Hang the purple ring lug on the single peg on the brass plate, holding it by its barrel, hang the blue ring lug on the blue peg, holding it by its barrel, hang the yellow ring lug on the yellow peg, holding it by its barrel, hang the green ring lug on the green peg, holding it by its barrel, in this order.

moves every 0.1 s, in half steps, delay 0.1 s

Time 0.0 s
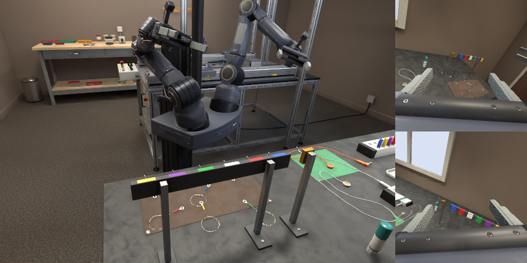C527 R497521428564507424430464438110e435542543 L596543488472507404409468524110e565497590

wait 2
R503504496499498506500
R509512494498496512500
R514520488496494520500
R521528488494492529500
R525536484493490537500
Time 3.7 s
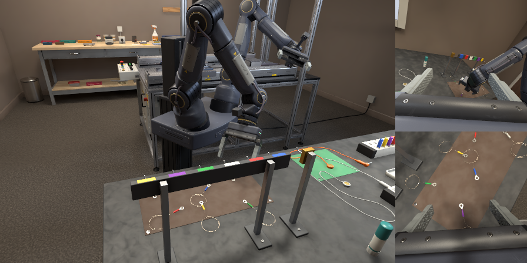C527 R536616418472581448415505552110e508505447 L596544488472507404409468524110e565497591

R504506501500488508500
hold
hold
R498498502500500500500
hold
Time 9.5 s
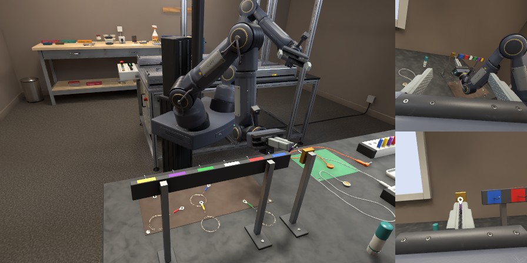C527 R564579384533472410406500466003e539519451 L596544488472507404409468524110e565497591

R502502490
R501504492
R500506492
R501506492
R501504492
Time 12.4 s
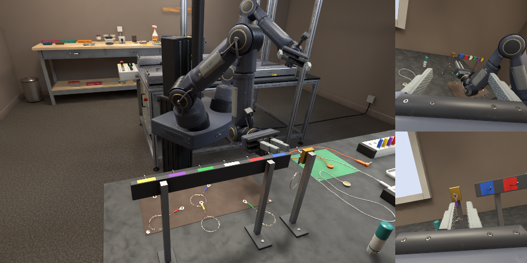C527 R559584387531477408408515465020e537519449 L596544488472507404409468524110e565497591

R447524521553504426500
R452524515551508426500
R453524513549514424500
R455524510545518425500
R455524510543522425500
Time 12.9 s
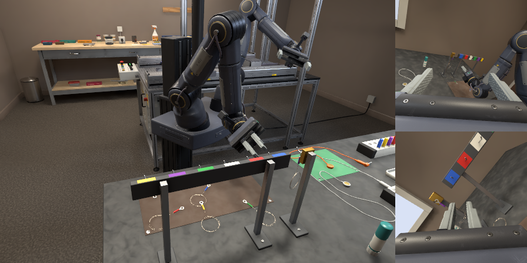C527 R546590392520503402438578490020e520511444 L596544488472507404409468524110e565497591

R457524510543526425500
R460522509540532426500
R460524509538536428500
R460526509534540429500
R458526508532546429500
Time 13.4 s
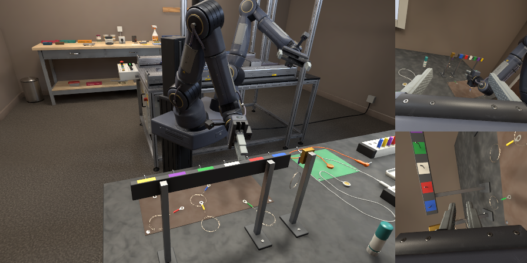C527 R534597395504534406512593534020e501505444 L596544488472507404409468524110e565497590

R460526507529548432500
R460526507527552432500
R460528509527558434500
R462528509524560439500
R462530507521564443500
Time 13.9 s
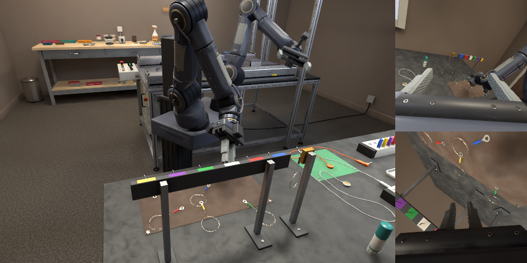C527 R524605397490558419577556531020e491503446 L596544488472507404409468524110e565497590

R460532507519568444500
R458534506516572446500
R460538509513570452500
R460546509510568459500
R464552506508560467500
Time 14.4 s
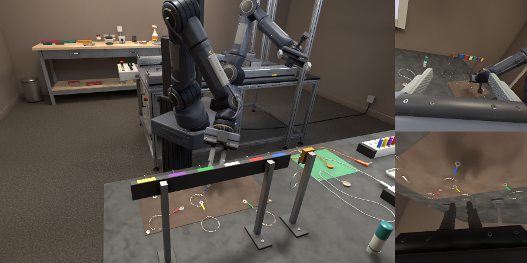C527 R514614398478576439597511478020e488503445 L596544488472507404409468524110e565497590

R473548503506540479500
R485538503
R493522503500504498500
hold
R498500502
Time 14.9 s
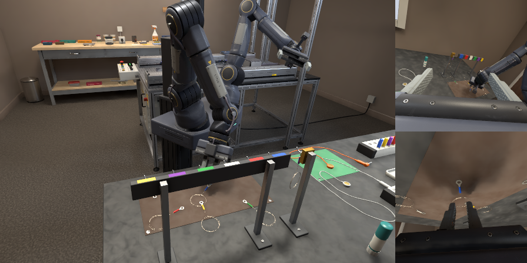C527 R510624399474581448589500455020e491507440 L596544488472507404409468524110e565497590

hold
hold
hold
R500508500500498500494
R500516502
R498522502
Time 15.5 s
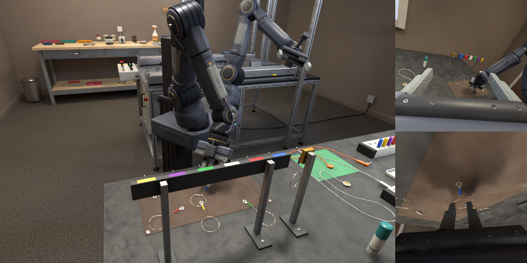C527 R510626399474581448590500456020e492508438 L596544488472507404409468524110e565497590

R498524502
R498520502
R500514502
R500508502
R500504500
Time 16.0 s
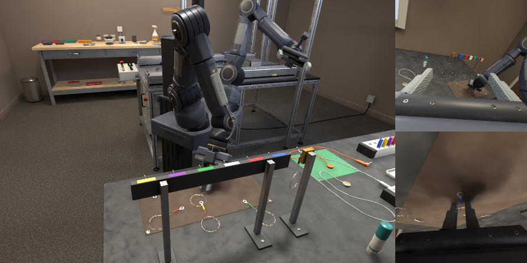C527 R509631399474581447590500456014e495511434 L596544488472507404409468524110e565497590

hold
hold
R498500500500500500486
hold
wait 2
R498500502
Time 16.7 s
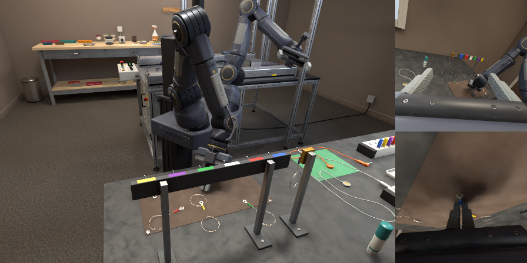C527 R509631398474581447590500456003e496511434 L596544488472507404409468524110e565497590

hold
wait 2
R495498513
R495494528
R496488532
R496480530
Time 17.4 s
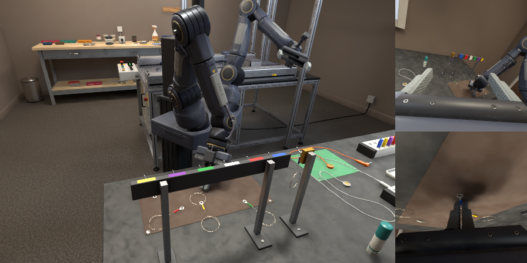C527 R509631401474581447590500456003e495510435 L596544488472507404409468524110e565497590

R498460520
R504438509502494502500
R512424502508472514500
R519422495511448527500
R524436492514432533500
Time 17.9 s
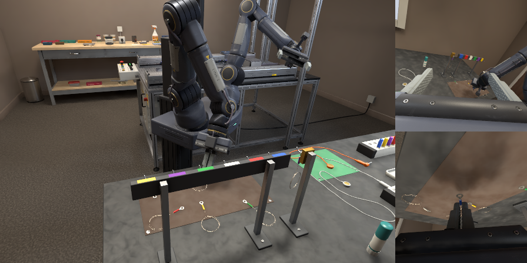C527 R510616405476581447595507468003e484501449 L596544488472507404409468524110e565497590

R524448490517424538500
R522458490515422539500
R522462490513418541500
R522466490511420541500
R521470488510420543500
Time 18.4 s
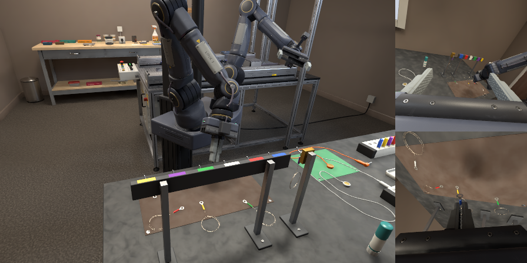C527 R517604402486582444584540537003e476498457 L596544488472507404409468524110e565497590

R521474488508420542500
R521474488504420542500
R521474488502420541500
R523474488502420543500
R521476488500422543500
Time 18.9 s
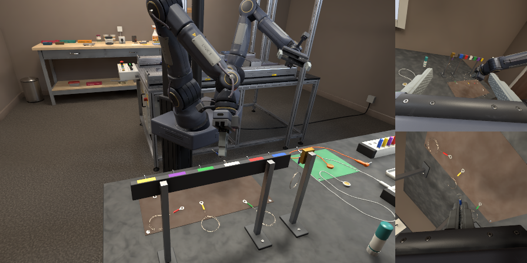C527 R522598399495582443527556578003e473498460 L596544488472507404409468524110e565497590

R523478486498420542500
R523480484496420542500
R523480484496420544500
R521478484493420546500
R523478484490422543500
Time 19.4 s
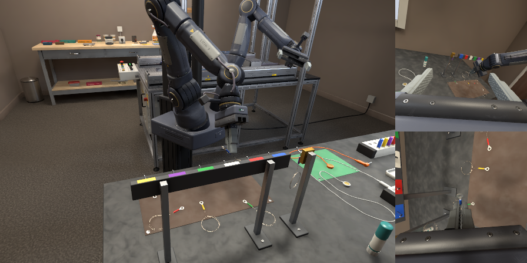C527 R529593395505581442449552568003e472498461 L596544488472507404409468524110e565497590

R524480482488422543500
R524480480488422543500
R527482477486422544500
R530480473484422544500
R533480465482430539500
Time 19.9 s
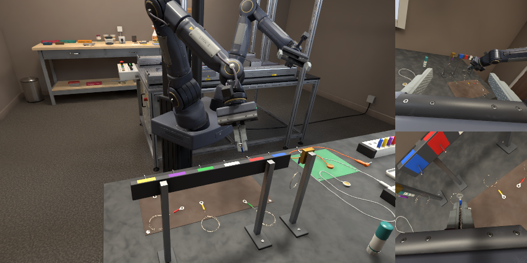C527 R535588390515579441404525509003e472498461 L596544488472507404409468524110e565497590

R532482459485440534500
R528486458490462522500
R521492465
R510494479
R501496492
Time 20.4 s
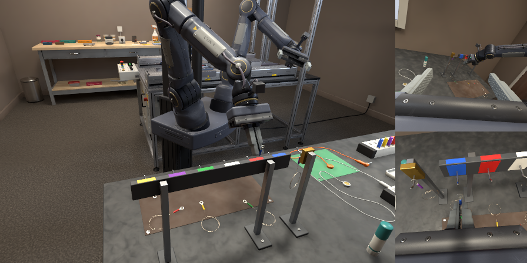C527 R543584380521578441406500466003e477499455 L596544488472507404409468524110e565497590

hold
hold
hold
R503498496
R504496491
R502498488
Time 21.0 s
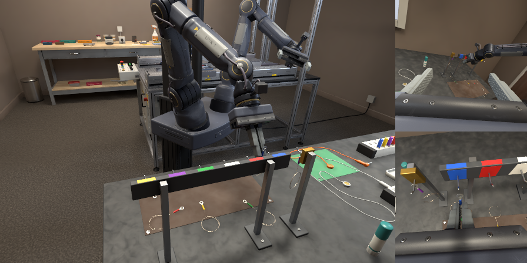C527 R544584378521578441406500466003e478499454 L596544488472507404409468524110e565497590

R502500490
R501502492
R501504492
R501504494
R503504494
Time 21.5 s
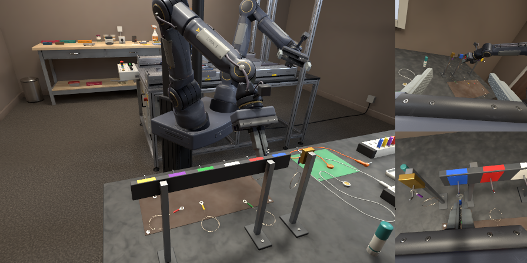C527 R545585375521578441406500466003e480500452 L596544488472507404409468524110e565497590

R503504493
R502502490
R502500490
R502498490
R504498491
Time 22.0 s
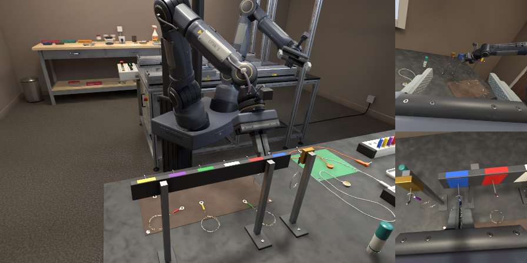C527 R546586373521578441406500466003e481501450 L596544488472507404409468524110e565497590

R504498491
R501496494
hold
hold
hold
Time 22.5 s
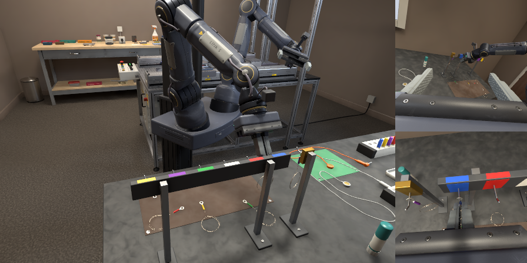C527 R547586371521578441406500466003e482501449 L596544488472507404409468524110e565497590

R500496498
R501498496500500500517
R501498496
hold
hold
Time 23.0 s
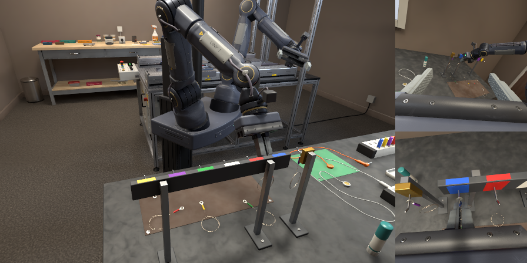C527 R547586370521578441406500466013e482501449 L596544488472507404409468524110e565497591

hold
hold
hold
hold
R490500519
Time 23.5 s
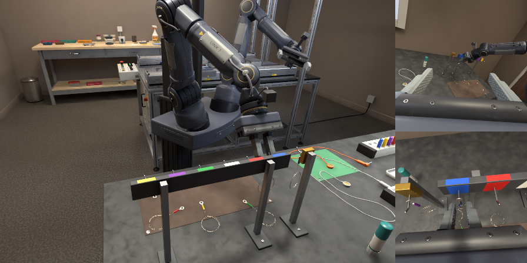C527 R547586370521578441406500466020e482501449 L596544488472507404409468524110e565497590

R479502537500502498500
R463508546505518485500
R453516546511540472500
R451522535518556459500
R457524522521566451500
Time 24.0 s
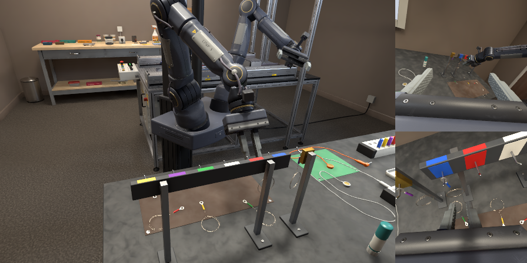C527 R539589379521578441402515484020e477499455 L596544488472507404409468524110e565497590

R459524513522572447500
R464522509522572449500
R464522506522572449500
R465524502522574449500
R467524500522574449500
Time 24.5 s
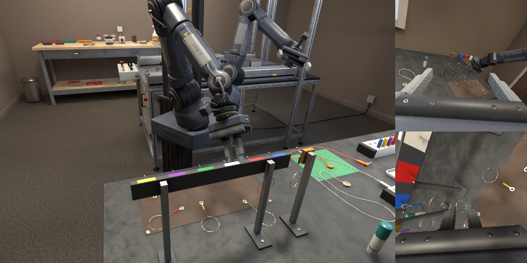C527 R528596382521580443436555554020e475498458 L596544488472507404409468524110e565497590

R467524500520574449500
R470524498519572451500
R470526498522574449500
R470528496521574451500
R470528496519574451500
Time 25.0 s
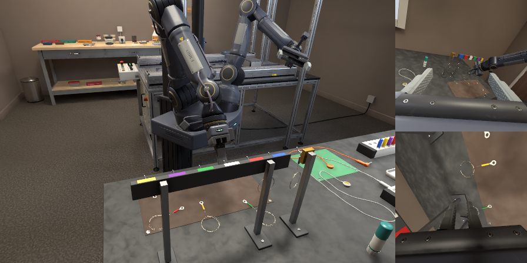C527 R521603381520581445511554584020e476499456 L596544488472507404409468524110e565497590

R471530494519576451500
R472530495519574453500
R474530495516566458500
R476530496515558462500e512508478
R479530494513552466500e508510477
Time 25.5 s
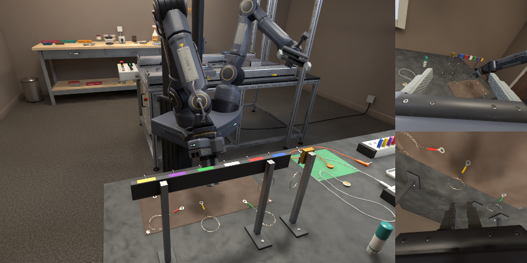C527 R514611379519582446575523562020e480500451 L596544488472507404409468524110e565497590

R479532494511544472500e499514471
R482534497511538476500e484520466
R482534497508536479500e472524464
R487536495505526485500
R490538498504514491500
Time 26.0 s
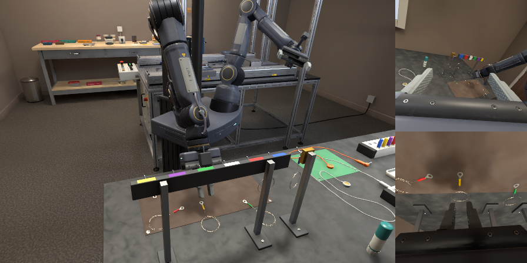C527 R510619377518583447593503536020e477504445 L596544488472507404409468524110e565497590

R494526499
R498510500
hold
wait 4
R499498504
hold
